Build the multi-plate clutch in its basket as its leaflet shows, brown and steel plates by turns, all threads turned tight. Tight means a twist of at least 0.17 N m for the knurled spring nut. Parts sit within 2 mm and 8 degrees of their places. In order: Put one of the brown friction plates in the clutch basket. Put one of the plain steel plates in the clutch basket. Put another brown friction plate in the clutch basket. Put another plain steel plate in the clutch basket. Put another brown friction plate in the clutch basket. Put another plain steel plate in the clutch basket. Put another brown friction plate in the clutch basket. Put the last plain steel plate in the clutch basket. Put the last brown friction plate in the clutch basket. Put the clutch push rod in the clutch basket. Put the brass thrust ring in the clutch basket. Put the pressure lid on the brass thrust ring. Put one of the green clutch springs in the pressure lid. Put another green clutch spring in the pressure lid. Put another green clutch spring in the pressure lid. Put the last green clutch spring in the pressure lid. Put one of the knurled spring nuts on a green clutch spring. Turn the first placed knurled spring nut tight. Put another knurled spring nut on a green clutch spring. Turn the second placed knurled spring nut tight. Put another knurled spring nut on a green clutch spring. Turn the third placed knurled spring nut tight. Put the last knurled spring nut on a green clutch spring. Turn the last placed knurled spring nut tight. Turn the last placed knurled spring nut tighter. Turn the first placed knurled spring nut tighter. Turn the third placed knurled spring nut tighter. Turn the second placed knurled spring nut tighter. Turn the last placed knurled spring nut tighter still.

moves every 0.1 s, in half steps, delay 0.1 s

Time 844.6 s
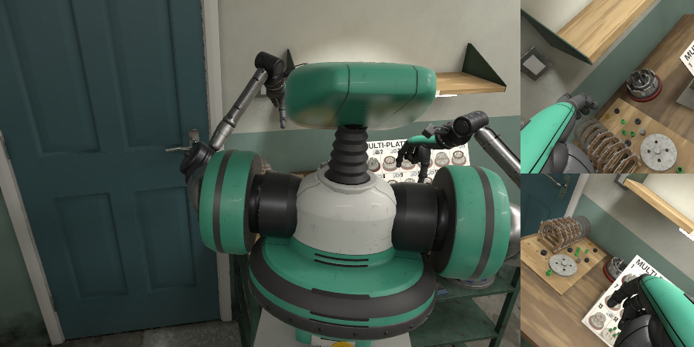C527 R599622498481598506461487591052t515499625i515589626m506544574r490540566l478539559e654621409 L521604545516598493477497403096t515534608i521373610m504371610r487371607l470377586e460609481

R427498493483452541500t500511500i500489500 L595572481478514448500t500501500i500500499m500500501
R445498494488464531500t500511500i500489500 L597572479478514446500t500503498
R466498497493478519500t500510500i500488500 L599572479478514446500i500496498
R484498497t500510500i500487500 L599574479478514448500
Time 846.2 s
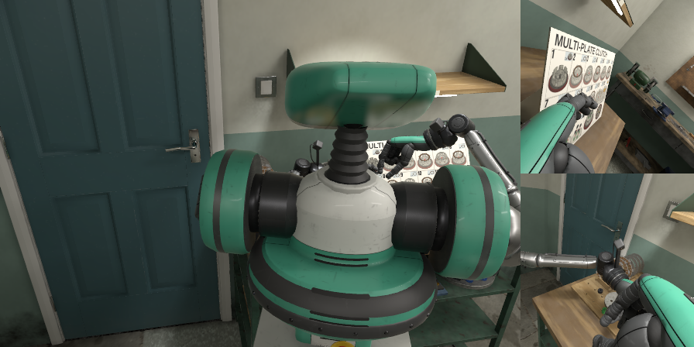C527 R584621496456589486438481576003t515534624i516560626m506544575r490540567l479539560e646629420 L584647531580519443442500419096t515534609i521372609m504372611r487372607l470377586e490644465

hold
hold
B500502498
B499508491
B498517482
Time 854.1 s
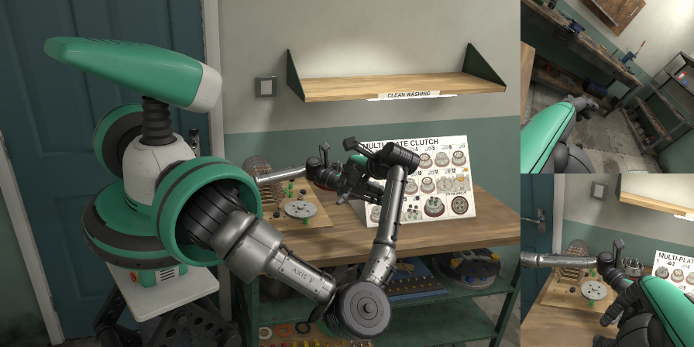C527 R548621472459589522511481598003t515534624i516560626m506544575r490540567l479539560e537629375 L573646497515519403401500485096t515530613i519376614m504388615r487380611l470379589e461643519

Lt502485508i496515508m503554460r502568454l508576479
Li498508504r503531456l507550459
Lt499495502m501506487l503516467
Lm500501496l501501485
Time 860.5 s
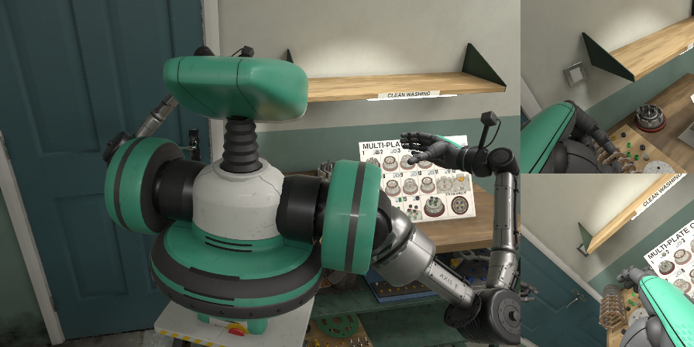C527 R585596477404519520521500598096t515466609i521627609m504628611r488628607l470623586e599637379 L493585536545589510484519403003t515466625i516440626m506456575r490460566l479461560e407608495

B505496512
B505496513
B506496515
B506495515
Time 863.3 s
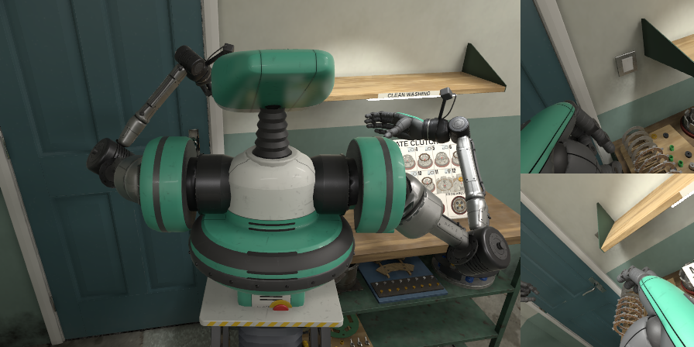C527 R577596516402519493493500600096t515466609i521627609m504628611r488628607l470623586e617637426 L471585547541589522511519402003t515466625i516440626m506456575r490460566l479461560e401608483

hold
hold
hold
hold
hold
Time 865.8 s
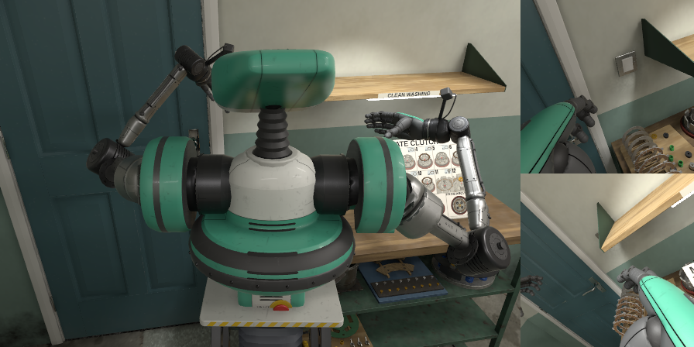C527 R577596516402519493493500600096t515466609i521627609m504628611r488628607l470623586e617637426 L471585547541589522511519402096t514531612i518374610m503383614r485394615l472413606e401608483

Lr501493495l500489489
Ri500499501
Rt500503503i499496504m500489504r500496502
Rt503510508i497489509m500454503r499471509l501488511 Ll500499499
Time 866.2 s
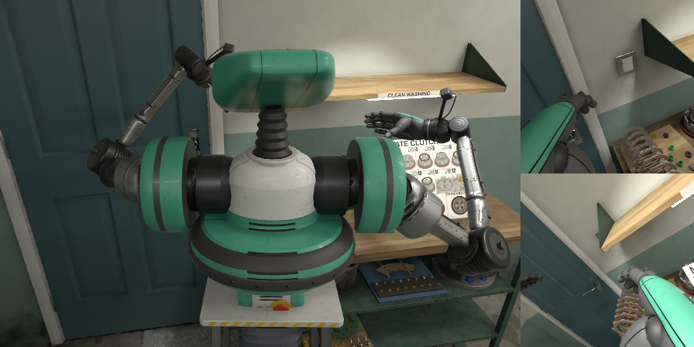C527 R577596516402519493493500600096t515466609i521627609m504628611r488628607l470623586e617637426 L471585547541589522511519402096t515536606i521371607m504370608r487369604l469376584e401608483

Rt500517512i495483512m501427482r500428495l504453520
Rt500518510i496483510m502435462r502423467l508424498
Rt500512506m501466466r503449455l507433464
Rt500506502r502484469l504467456
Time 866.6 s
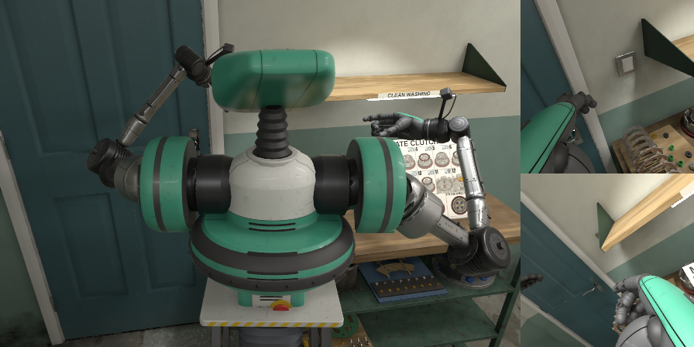C527 R577596516402519493493500600086t516482620i517611621m505554595r488556601l475572604e617637426 L471585547541589522511519402096t515536606i521371607m504370608r487369604l469375583e401608483

Rt500502501m501498493l502494475
Rt499501500m500499496r501500494
R498500500t499508502i499490502r500500496l500500498 L502500500t500498502i500502502m500502502r500503503l501502502
R490502503505494492500t499514502i499485502 L516508499497506494500t500496503m500501501
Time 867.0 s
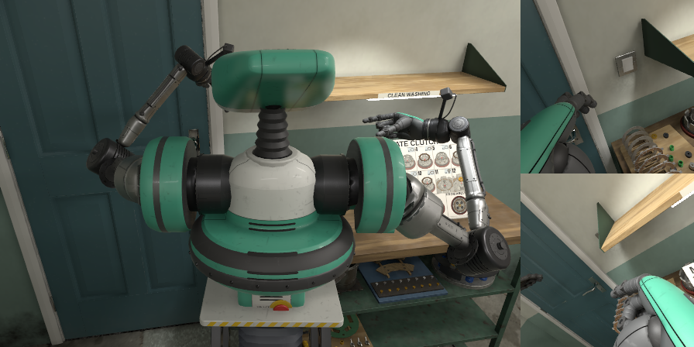C527 R577596516402519493493500600072t515488623i516606623m506544575r490540569l479539561e617637426 L471585547541589522511519402096t515536606i521371607m504370608r487369604l469375583e401608483

R479508508511486485500t500516501i500483501 L534518499493512487500t500498501m500501501r500502502
R463514515523476472500t500511500i500487500 L560534499488522479500t500496503i500503502m500501501
R448518521529468462500t500509499i500488500 L584546502482532472500t500491506i500506503m500503502
R440522525534464455500t500511500i500487500 L600554501481538466500t499500500i500501500m500501500
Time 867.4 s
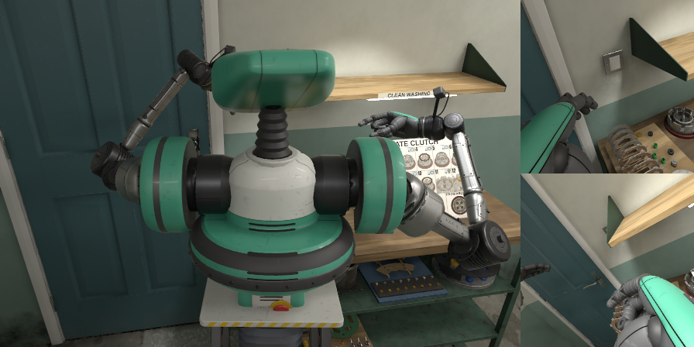C527 R573598517406530486483493598045t515505625i515587625m506543575r490540566l478539560e619635430 L479589547550586514504514401096t516533609i521373610m504371610r487372607l470377585e403611484

R436524524536462453500t500513500i500488500 L606556500479538464500t499504497i500497498m500499500l500500501
R434524522536462453500t500511500i500488500 L607556498479538464500i500496498m500499500
R432522520536462453500t500509500i500488500 L609556498479538464500
R434522518536464455500t500509500i500488500 L609558498479538462500
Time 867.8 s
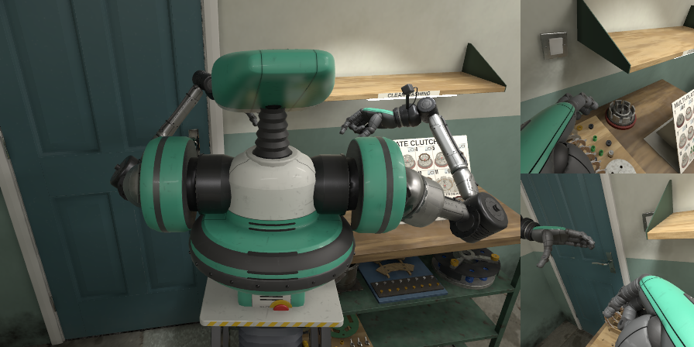C527 R560604522427563475453480586024t515518624i515572625m506543574r490540566l478539560e621625444 L501600546569571485478501402096t515533609i521373609m504372610r487372607l470377586e414623487

R438520517534466459500t500510500i500494500 L610558500479538462500
R453516512525474470500t500511500i500496500 L610558500479538464500
R471508507516484481500t501509498i502489497m500500499r500500499l501500499 L613558498479538464500l500500499e590526506
R488504503507494491500t501500500i500499500m500501500 L611558496481538464500e592510508
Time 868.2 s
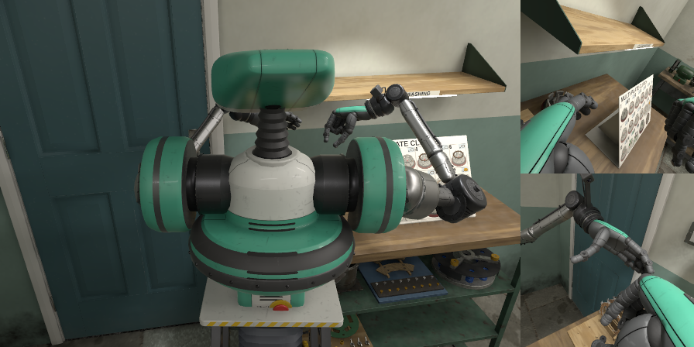C527 R549610525455586477429480567007t515530625i515561626m506543575r490540566l478539560e616622459 L524611544576547455451496413096t515534608i521373609m504372610r487372607l470377586e431633488

Rt500501500i500499500 L605556497483534466500l500499499e600500509
Rt501513496i502489496m500500498r500500498l500500499 L583542497486526475500l500501501
Rt500501500i500502500m500499500r500500501l500500501 L554528497489516483500l500500501
Rt500498501r500500501l500500501 L526512498497508492500e528488504
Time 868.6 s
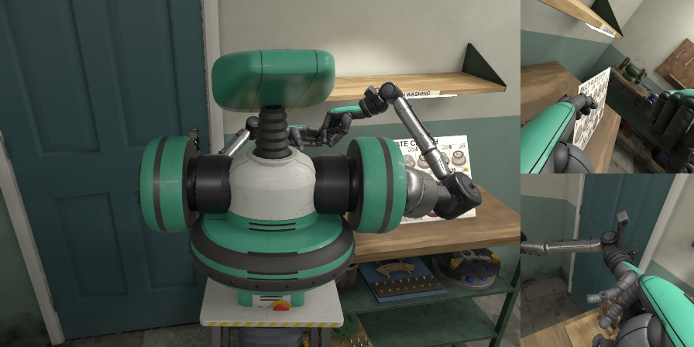C527 R548611526459589479426482565000t515536623i517554624m506544574r490540565l479539559e615622461 L545621543570523432430499428096t515534608i521373609m504372611r487372607l470377586e450634490

Rm500500501
Ri499503501
hold
hold
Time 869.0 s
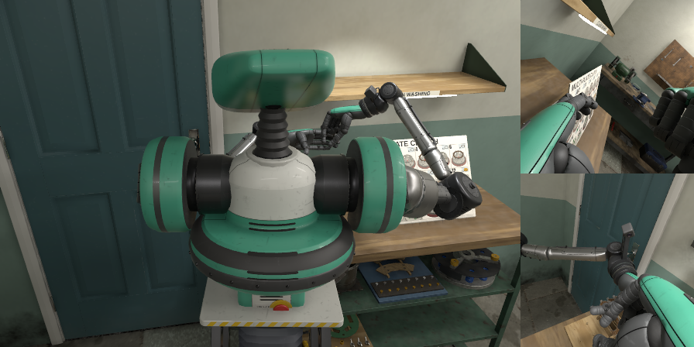C527 R548610526459589479426481565002t515534624i516559625m506544574r490540566l479539560e615622461 L548623543568519429428500431096t515534608i521373609m504372611r487372607l470377586e454632490

B499503495
B497508487
B496515476
B494521467
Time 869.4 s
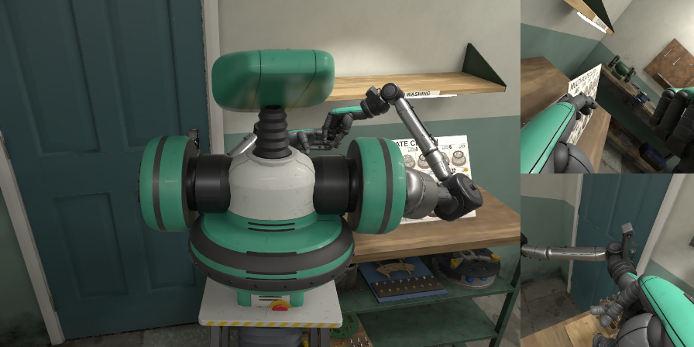C527 R549611525459589479427481565002t515534624i516560625m506544574r490540566l479539560e615622458 L549623542567519429427500431096t515534608i521373609m504372611r487372607l470377586e454632491

B493527457
B491532449
B490537441
B489541434
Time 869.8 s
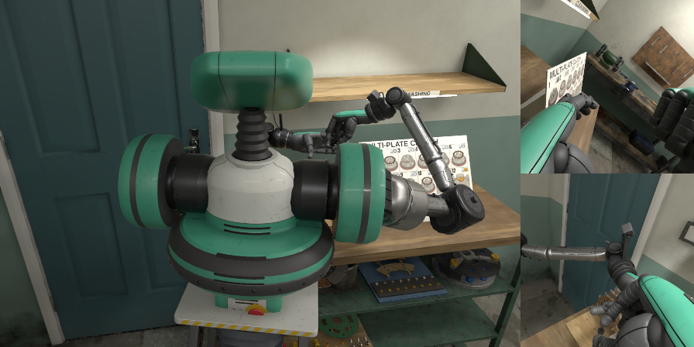C527 R550610516456589484435481574002t515534624i516560625m506544574r490540566l479539560e608622442 L552623533558519421419500441096t515534608i521373609m504372611r487372607l470377586e451632493

B489545428
B489548424
B488550420
B488552417
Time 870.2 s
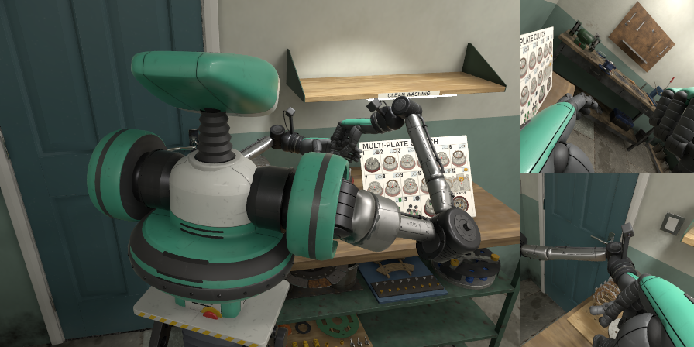C527 R550610500454589494452481586002t515534624i516560625m506544574r490540566l479539560e591622417 L555623516541519411409500459096t515534608i521373609m504372611r487372607l470377586e449632499

L499500503 B487553416
B487553416
B487552417
B488550419
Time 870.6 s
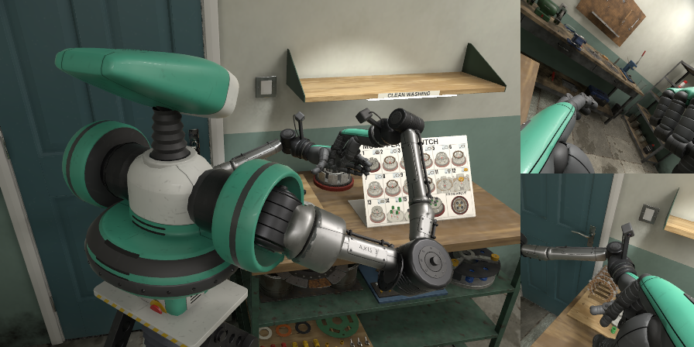C527 R546610485454589504471481594002t515534624i516560625m506544574r490540566l479539560e565622392 L555623499521519404402500479096t515534608i521373609m504372611r487372607l470377586e447632505

B489548423
B489545428
B490541434
B490537440
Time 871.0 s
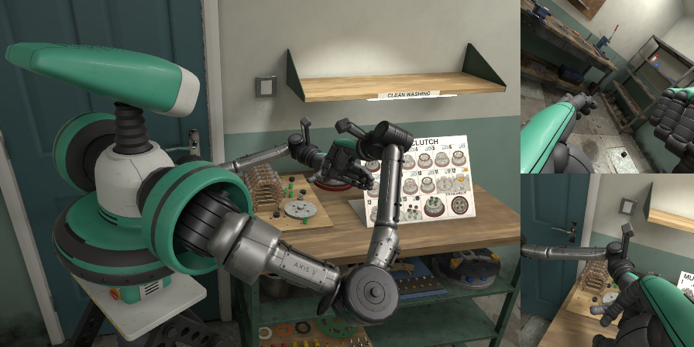C527 R537610468456589515496481598002t515534624i516560625m506544574r490540566l479539560e536622374 L549623480496519402400500505096t515534608i521373609m504372611r487372607l470377586e446632512

B491532448
B492527457
B494521466
B496516475
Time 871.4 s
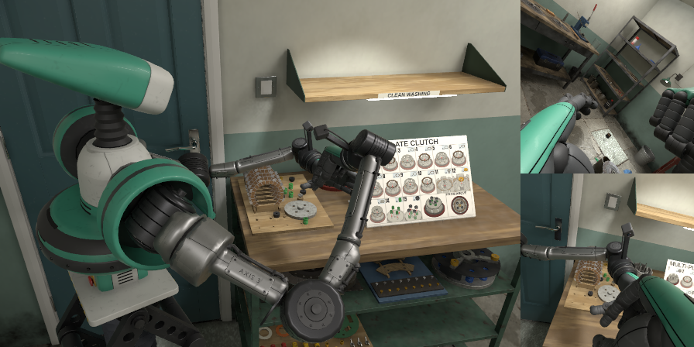C527 R529610459459589522511481598002t515534624i516560625m506544574r490540566l479539560e514622367 L543622469480519404402501520096t515534608i521373609m504372611r487372607l470377586e447632516

B497509485
B499504494
B502506496
B506515492
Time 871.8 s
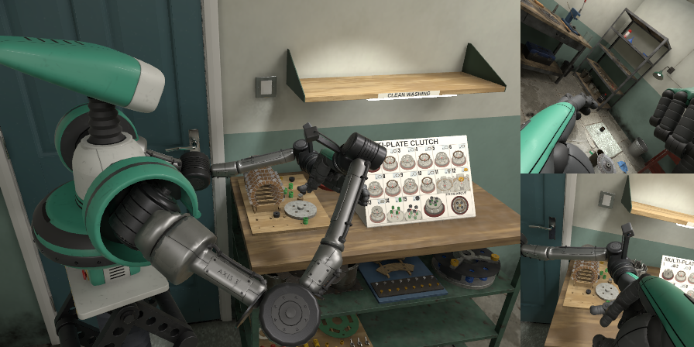C527 R527610457460589524516481597002t515534624i516560625m506544574r490540566l479539560e507622365 L541623465476519405403500525096t515534608i521373609m504372611r487372607l470377586e447632518

B509526485
B512535480
B515544475
B518551471
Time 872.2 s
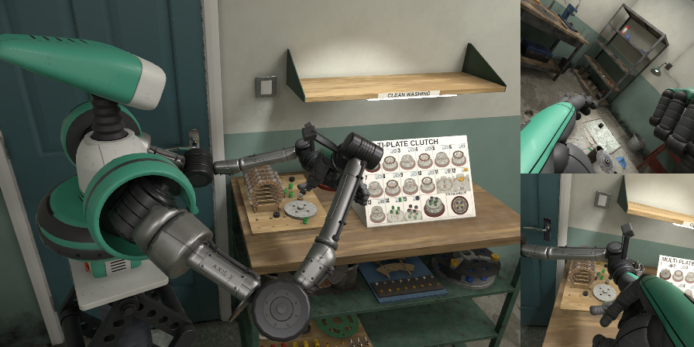C527 R526611461461588526520481596002t515534624i516560625m506544574r490540566l479539560e502622371 L541623469472519406404500529096t515534608i521373609m504372611r487372607l470377586e449632526

B520556467
R502500501 B522560465
B524564463
B525566462
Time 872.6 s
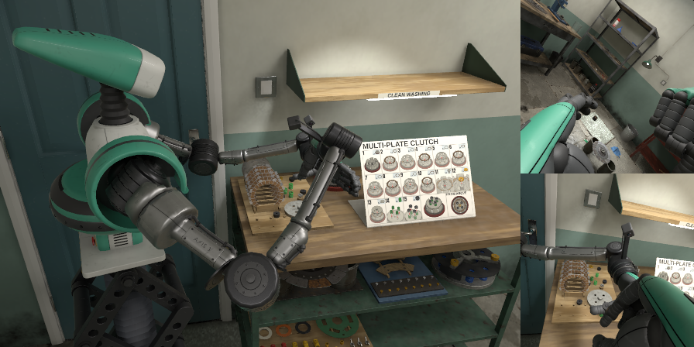C527 R523610475464589529529481594002t515534624i516560625m506544574r490540566l479539560e491622387 L539623482463519409407500537096t515534608i521373609m504372611r487372607l470377586e452632547

B525566461
B524565462
B523562464
B521558466
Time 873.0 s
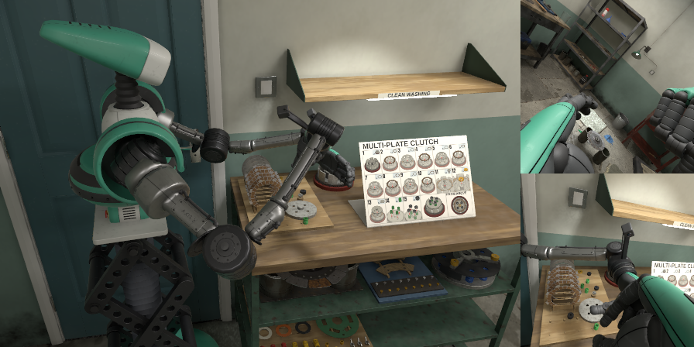C527 R522610492467589533539481590002t515534624i516560625m506544574r490540566l479539560e480622408 L538623498453519414412500548096t515534608i521373609m504372611r487372607l470377586e459632571

B519552469
B516546474
B514538479
B510529483
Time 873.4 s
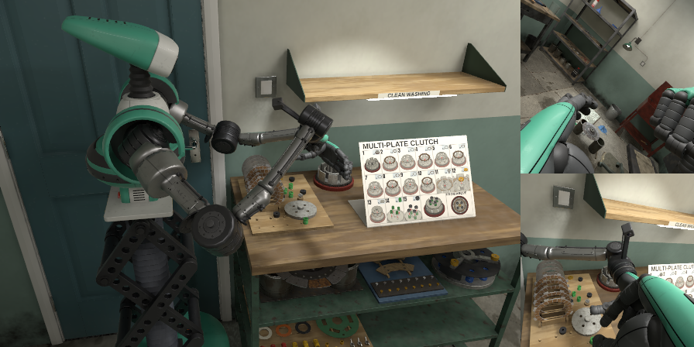C527 R522610506470589535547482586002t515534624i516560625m506544574r490540566l479539560e473622426 L539623510446519418417500555096t515534608i521373609m504372611r487372607l470377586e467632590

B507519488
B503510494
hold
hold
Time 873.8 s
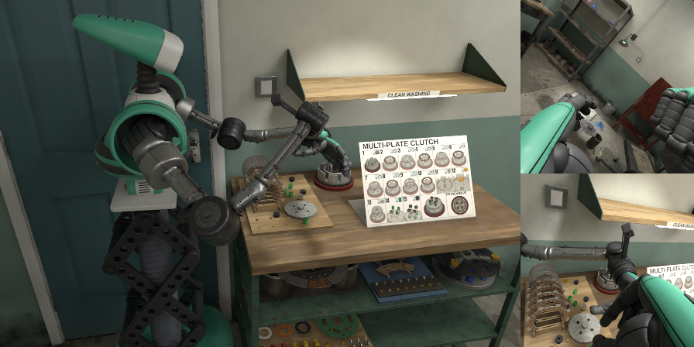C527 R523610512471589536550482584002t515534624i516560625m506544574r490540566l479539560e471622433 L540623515443519420419500558096t515534608i521373609m504372611r487372607l470377586e471632597

hold
hold
hold
R501502502 L501502502
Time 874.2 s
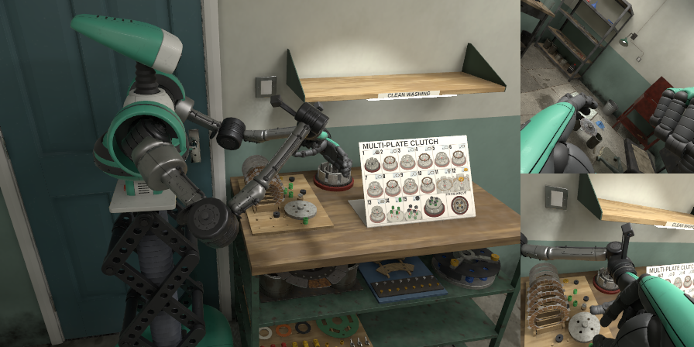C527 R522610510472589537550481584002t515534624i516560625m506544574r490540566l479539560e471622433 L539623513443519420419500558096t515534608i521373609m504372611r487372607l470377586e470632597

R500514500e504522507 L500514500e498524485
R501532498e507546510 L499532498e495552474
R501548498e507562510 L501550498e495568474
R502552501e506562508 L502550501e496566476
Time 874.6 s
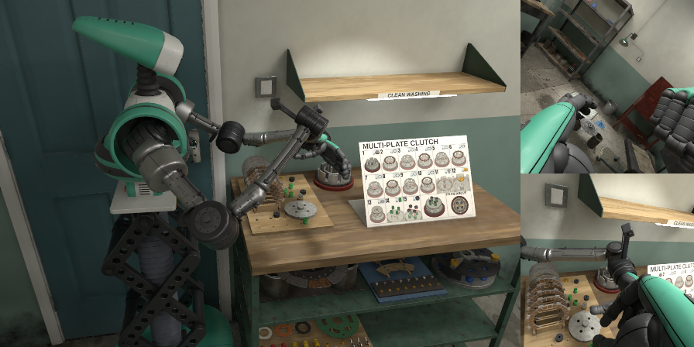C527 R522614511472589537550481584002t515534624i516560625m506544574r490540566l479539560e471627434 L539626514443519420419500558096t515534608i521373609m504372611r487372607l470377586e470637594

R501548502e507558506 L501548502e498562479
R498536501e509552505 L498536499e500558484
R496518499e513540506 L498518499e502546486
L498502499e501522488
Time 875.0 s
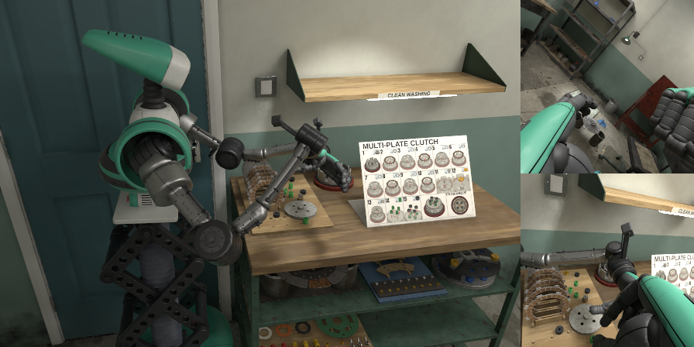C527 R523624511471589537550481584002t515534624i516560625m506544574r490540566l479539560e472639435 L540637514443519420419500558096t515534608i521373609m504372611r487372607l470377586e469650590

hold
R498496501
hold
hold
